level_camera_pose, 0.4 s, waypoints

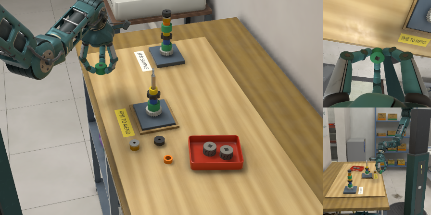R -183 840 1271, 1 100 0, -6 0 -100, 31, tips 0 -23 153, 21 12 153, -21 12 153. Base. Camera 962, 0 62 79, 100 0 0
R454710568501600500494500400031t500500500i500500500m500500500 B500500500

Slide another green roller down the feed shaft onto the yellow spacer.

R470687557500600500510500400016t500506498i493495497m507495497
